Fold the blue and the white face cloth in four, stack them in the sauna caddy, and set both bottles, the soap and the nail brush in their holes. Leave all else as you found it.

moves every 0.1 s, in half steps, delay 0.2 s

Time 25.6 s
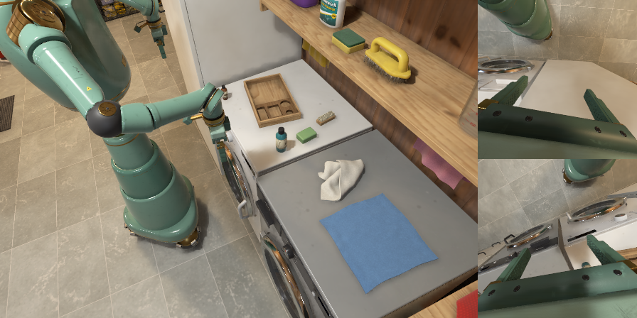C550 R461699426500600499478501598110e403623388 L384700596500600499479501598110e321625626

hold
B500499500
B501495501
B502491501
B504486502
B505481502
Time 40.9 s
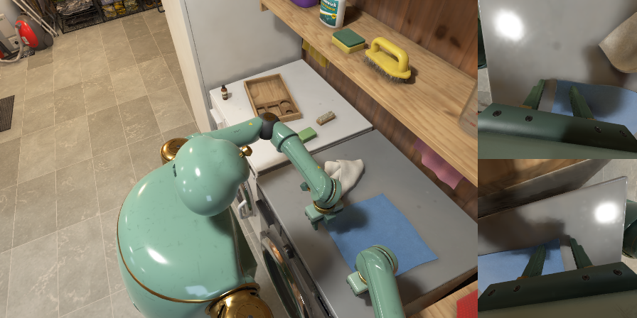C550 R565746319508600503407509464048e550688246 L544745373507600502593492536048e502683433

R517506506 L517506508
R515504506500500498490 L515506506500500500490
R513504505500500498490 L513504505500500500490
R511502505500500500493 L511504507500500500492
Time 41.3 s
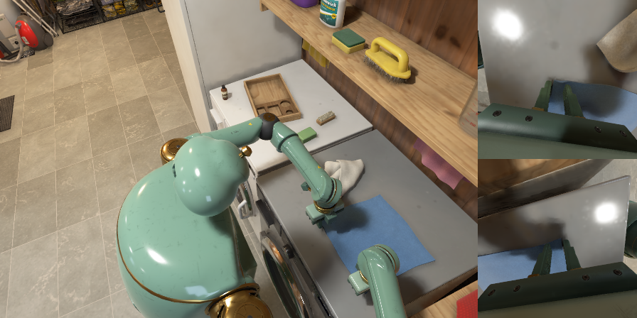C550 R566747319508600503407508464024e550688247 L545746374508600502593492536024e502684433

R513502505500500500493 L513504507500500500492
R515500506 L515502507
R519486506500500498500 L519490508502500498500
R525472508501500496500 L524474512
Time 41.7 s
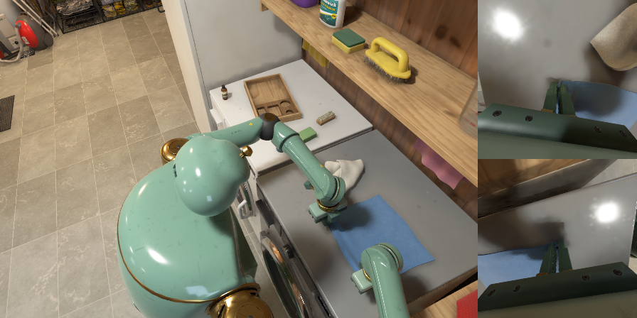C550 R568746320508600503407509464006e551688248 L548745374508600502593491536006e502684433

R524462510501500496500 L526462512503500497500
R522462509501500496500 L522462511501498496495
R513476505 L513476507501500496500
R505490503500500498500 L505490503
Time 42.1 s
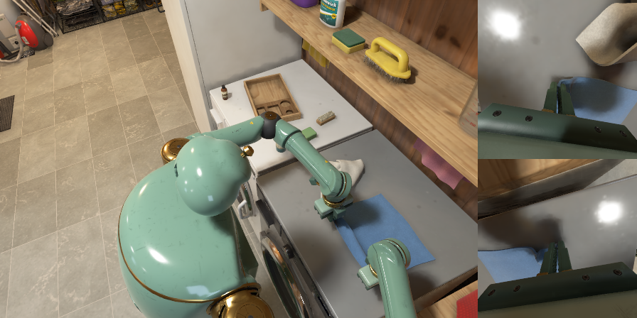C550 R573742322510599504407511464005e552686250 L552741376509600503593490536005e503681432

R500498500
hold
R502496500 L502496500
R517476506501500496500 L517476506503498497500
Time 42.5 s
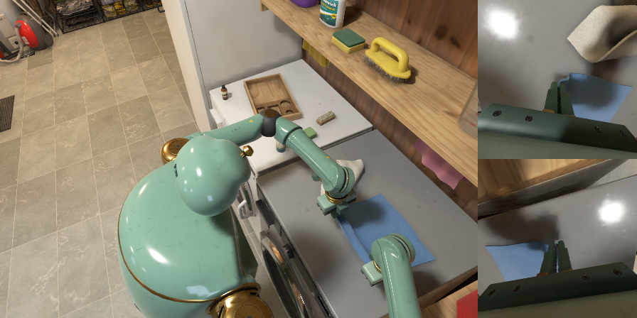C550 R575739323511599504408512464005e552685250 L554738377511599504593488536003e503679432

R536452514504500491500 L534454514504498491500
R554442523505500487500 L552442522505500487500
R567446528506500483500 L566446527508500483500
R581462533506500481500 L579464532508500481500
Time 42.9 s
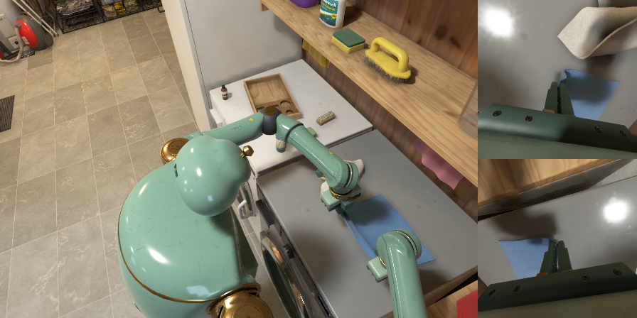C550 R580732325516599506408517464005e553683251 L559732379515599505592484536003e504676432

R587482534509500479500 L585486534509500478500
R587504534509500479500 L583506533509500478500
R581520533509500479500 L579522530509500478500
R571534529506500481500 L569536528506500481500
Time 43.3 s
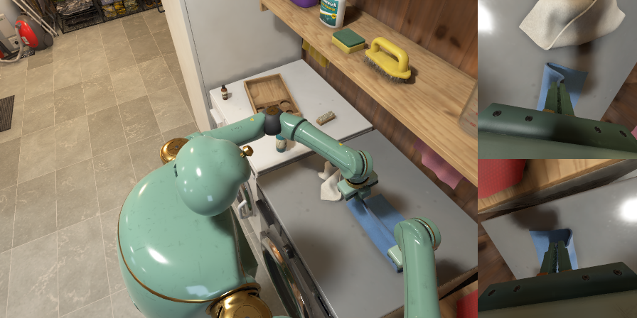C550 R597726332528595511411530465005e556681258 L575725385527596510589471535003e506674429

R564544525506500483500 L560544524506500483500
R555548521506500485500 L553548520506500485500
R545550517505500487500 L543550516505502489500
R532548513 L528548511504502493500
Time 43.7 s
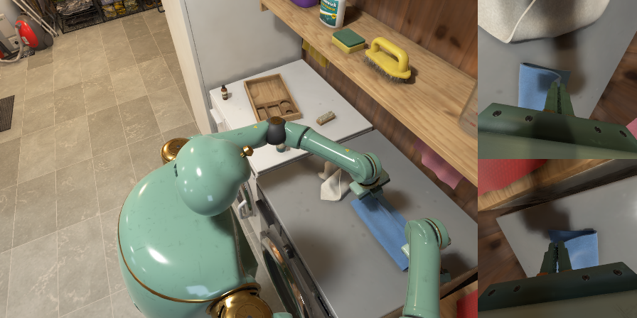C550 R612733337538591515415541467005e557687265 L590733391538591515585460534003e508680424

R519540508501500496525 L517542508501500494527
hold
R500502500 L502504500
L497502497
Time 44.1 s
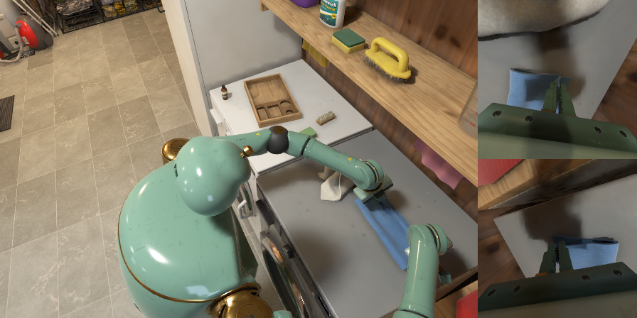C550 R618742340542589516417545467023e556692270 L596742393542589516583455533021e509686419

hold
hold
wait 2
R494466499500500500503 L494472499500502502503
R487436501502504500505 L490442500500504502509
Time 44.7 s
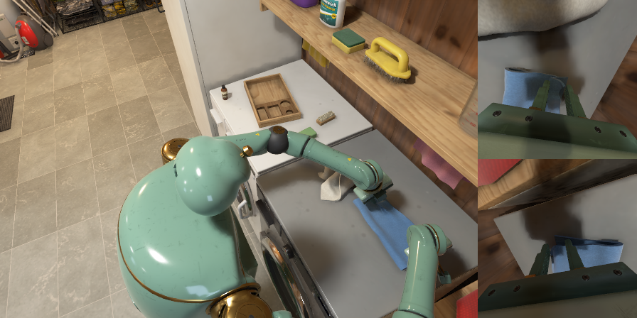C550 R618742340542589516417545467030e556693270 L596741393542589516583455533030e509686419

R474432515505516503500 L488430509502514502500
R459456527506530508500 L482442523503528503506
R447478543508544512500 L479458538503544505500
R438492554511554517503 L475472548503554507503
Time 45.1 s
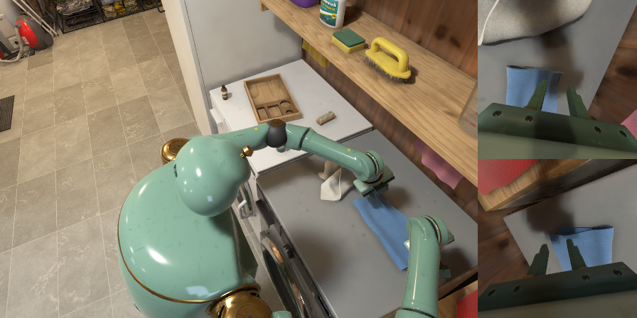C550 R614731341542589515414545475035e557689269 L594730394542590514586456526045e508682422

R431498560512560517500 L473480553505560507500
R428498562512562517500 L473484553507562506500
R426498563512564517500 L473490553507562506500
R426498563512564517503 L471496555507562504500
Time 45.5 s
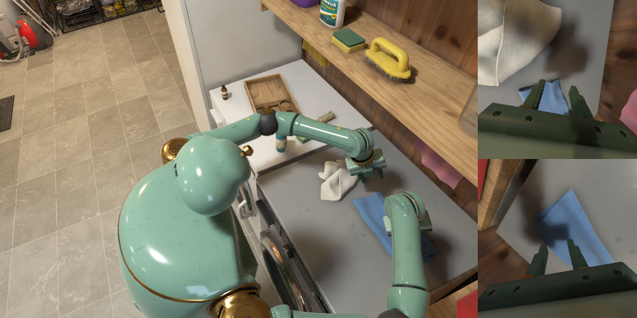C550 R601730352537593507408536513038e558686279 L589725404541591500591459490048e502680435

R428498562512562517500 L471500557509562504500
R428498562512562517500 L471500557509564504500
R426498561512562517500 L471500557509564504500
R426498563512562517503 L469500556510562502500
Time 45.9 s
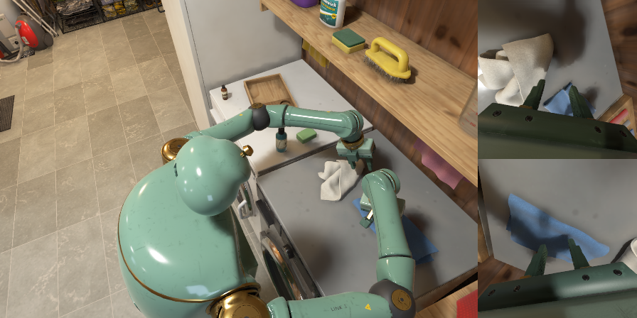C550 R586730366527596501420522556041e558683293 L583724416536593488578463449048e495682444

R426498565512564517500 L469500556510562502500
R428498565512564517500 L469502556508562502500
R428498565515562516500 L471500555508560500500
R428498563515562516503 L474500551509556498500
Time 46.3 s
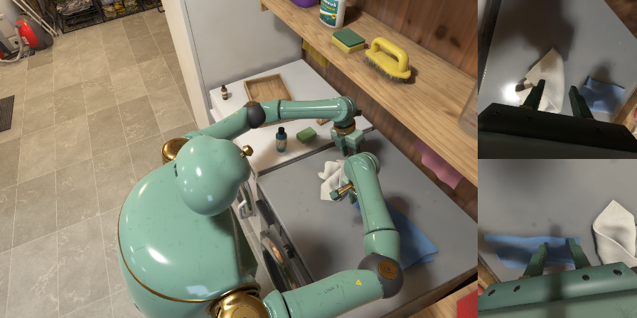C550 R571730379516599500451508587044e555679306 L577724428527594480547469418048e491683448

R430496562513560515500 L479498538507544497500
R438496557513554515500 L485500527504532499500
R450498546509544512500 L493500515502518500500
R464498533508532510500
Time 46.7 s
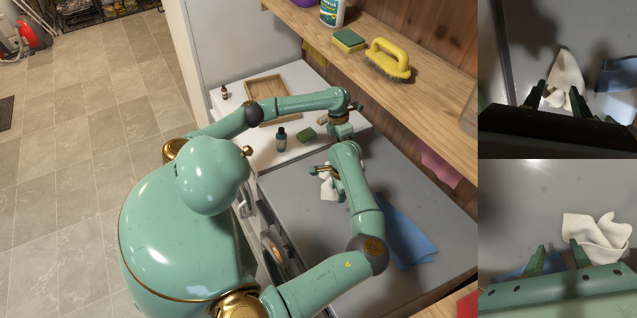C550 R557729393506600504493496600047e551676317 L572724437521595476514473405048e489684450

R479498518505516505500 L498498500
L498498500
hold
R500498498500500500500
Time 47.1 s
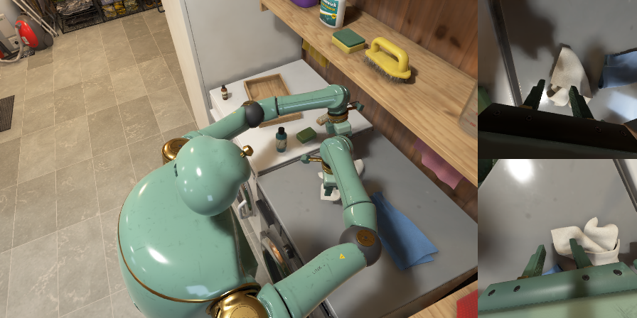C550 R551729399501600508513492599047e548676322 L572724438519595476509473404048e489683449

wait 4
L498498498
R498500500
hold
hold
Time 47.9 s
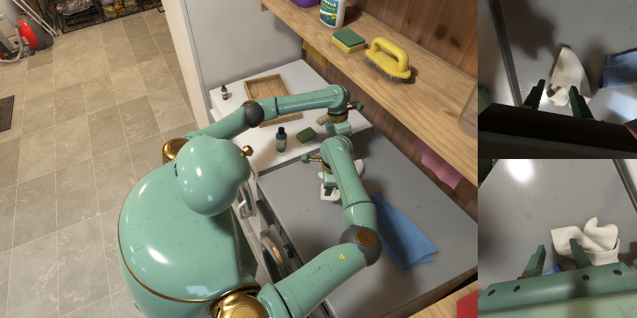C550 R551729399501600508513492599047e548675322 L572724438519595476509474404048e489683449

hold
R500526498 L500526498
R502556498 L500554498
R505572497 L501572496e497530495
R503570497 L501570496
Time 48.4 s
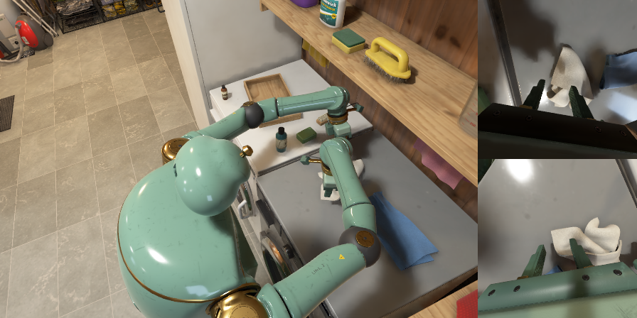C550 R551731399501600508513492599047e548677322 L572726438519595476510474404048e489684449

R500554498 L499554496
R500536500500500498489 L499536496500500498488
R499516504 L499516496
R500506508500500500488 L500504490500500500487
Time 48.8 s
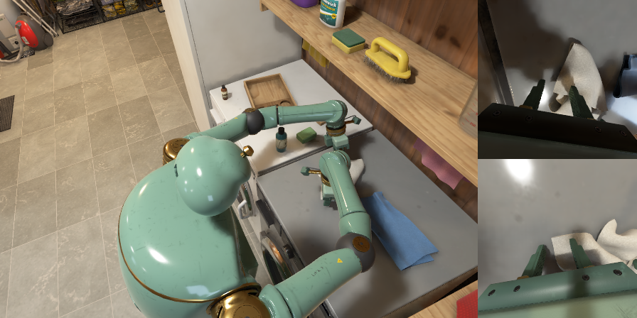C550 R552746398501600508513492599046e547685322 L572741438519595476510473404048e489690448

R501506513 L500498490
R501504513500500500490 L501498488500500500490
R499504512500500500490 L501498488500500500490
R499504512500500500493 L501498488502500500493
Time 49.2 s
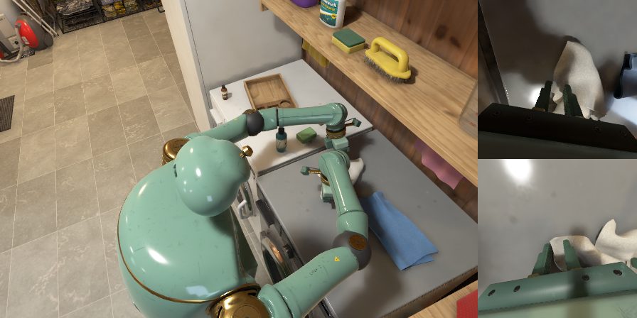C550 R552747400501600508513492599014e545686324 L572741436519595475509473404014e489692447

R501504513500500500493 L503498488502500500493
R501500513 L502494490500500500500
R500480508 L502474492
R499460504 L501456496
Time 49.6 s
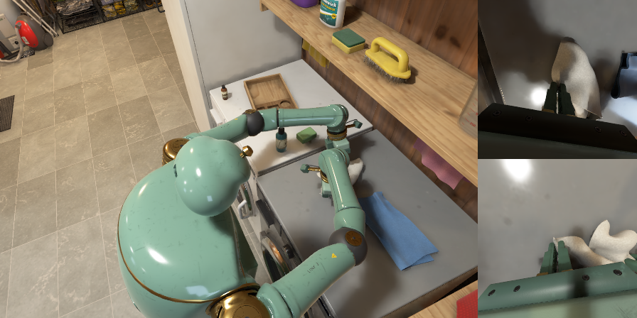C550 R552746402501600508513492599005e544686326 L572741433519595476510474404005e489692447

R498464500 L500462498
hold
hold
R500498500
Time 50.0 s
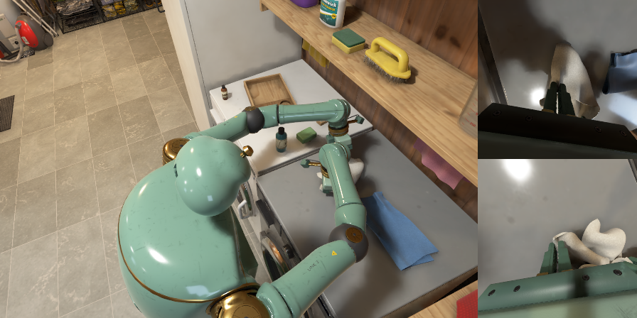C550 R552741403501600508513492599005e544683327 L573735433520595476509474404005e489689448

L498498500
hold
hold
R500498500
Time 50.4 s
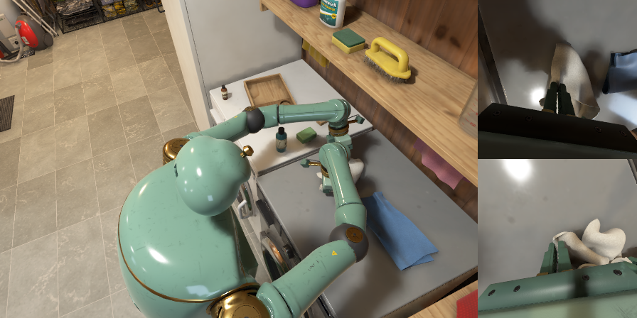C550 R552741403501600508513492599005e544683327 L573735433519595476509474404005e489689448

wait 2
R498498500
hold
R491488494500496500500 L484490498500498502500
R479468483498490500500 L454474496497492503500
R467450474497484497500 L426458493497488505500
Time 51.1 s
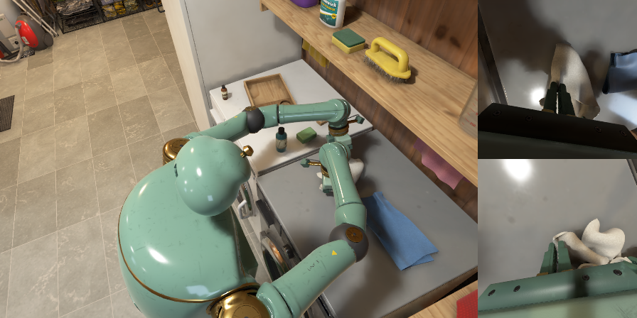C550 R552740403501600508513492599005e544683327 L572735433519595476510474404005e489689448

R460438468497478497500 L407450493496486507500
R457434465496476499500 L401444492496486509500
R457432463496474499500 L399442491494484509500e423460550
R459432464495468497500 L402442490491480510500
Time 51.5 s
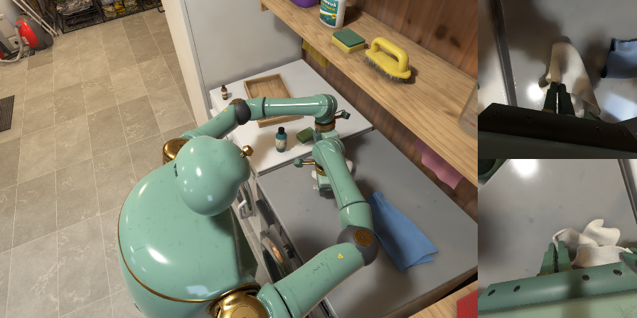C550 R545730398502600507500493600005e547677323 L557726432518595476519473406005e478686457

R459430466495460495500 L402440490487476511500
R462434469495454493500 L412442490485474511500
R469440474496448489500 L428446492481470510500
R478450481498446489500 L446450494479468510500
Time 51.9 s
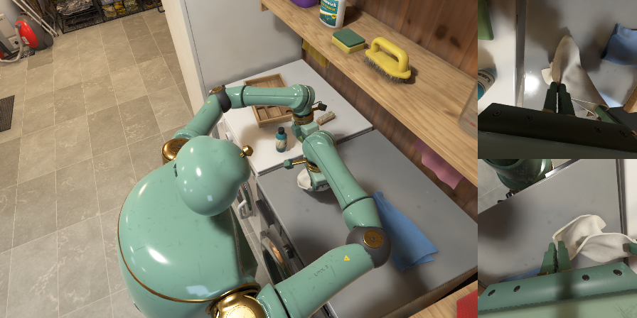C550 R537716391504600505475496597005e550668319 L537715430516595473535469412005e462679466

R483456484498444489500 L456456496477466509500
R487458487499444487500 L462458495477466509500
R485460486499446487500e501492496 L464458496477466509500
R485460486501446488500 L466458496480466508500
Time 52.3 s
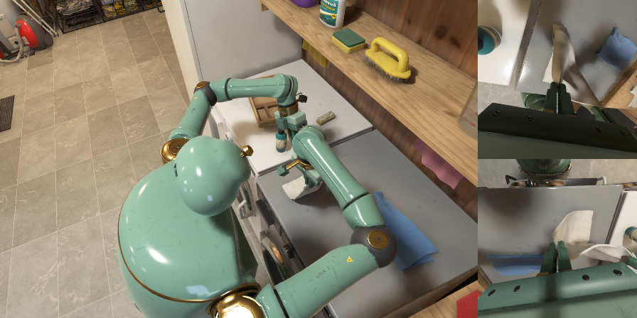C550 R533706387510599507440500580005e551662316 L526705429518591463556460427005e450674470

R486462489501446488500 L466458496480466508500
R486460489501446488500 L466460496478468507500
R484460488499444487500e501496496 L466460496478468507500
R484460488499444487500e503502495 L468460497480466508500
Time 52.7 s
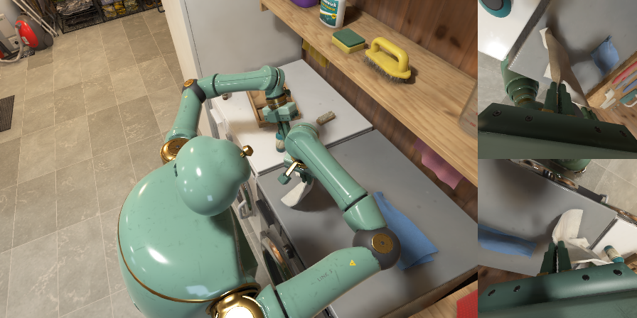C550 R530698385515598513414507551005e551660315 L519697428523586455573454450005e440671471

R484462488500446490500 L468460497480466508500
R484462488500446490500 L468460497478466505500
R484460488501446488500 L466458498478468505500
R482460488501446488500e500500498 L466460498480468508500
